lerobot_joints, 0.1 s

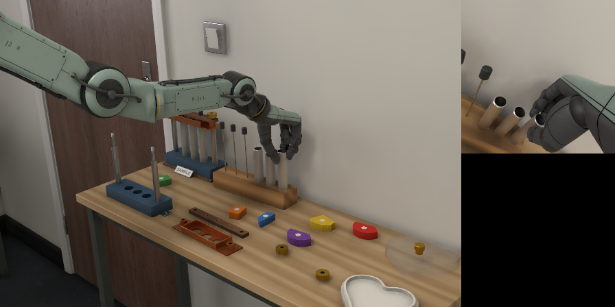R joints -1 46 39 4 -40 -6, 887 48 140, 14 1 -99, 99 9 14, 16, tips 20 38 148, 31 72 150, 8 72 149, -13 50 69. Torso joints 759. Base. Camera -97 -1155 749, 53 77 -36, 81 -58 -5
{"j1.pos": -1.4, "j2.pos": 46.1, "j3.pos": 38.7, "j4.pos": 4.0, "j5.pos": -39.9, "j6.pos": -5.9, "grip.pos": 14, "thumb_x.pos": 19.6, "thumb_y.pos": 37.6, "thumb_z.pos": 148.0, "index_x.pos": 30.7, "index_y.pos": 72.4, "index_z.pos": 150.0, "middle_x.pos": 7.8, "middle_y.pos": 72.1, "middle_z.pos": 149.4, "ring_x.pos": -13.2, "ring_y.pos": 50.1, "ring_z.pos": 69.0, "t1.pos": 759.0, "forward.pos": 0.0, "left.pos": 0.0, "turn_left.pos": 0.0}

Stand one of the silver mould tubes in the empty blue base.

{"j1.pos": -1.3, "j2.pos": 44.0, "j3.pos": 48.1, "j4.pos": 3.5, "j5.pos": -47.2, "j6.pos": -5.3, "grip.pos": 1, "thumb_x.pos": 21.6, "thumb_y.pos": 54.1, "thumb_z.pos": 143.5, "index_x.pos": 29.4, "index_y.pos": 63.8, "index_z.pos": 147.3, "middle_x.pos": 7.6, "middle_y.pos": 64.7, "middle_z.pos": 146.4, "ring_x.pos": -14.2, "ring_y.pos": 51.5, "ring_z.pos": 67.6, "t1.pos": 759.0, "forward.pos": -0.1, "left.pos": 0.0, "turn_left.pos": 0.0}
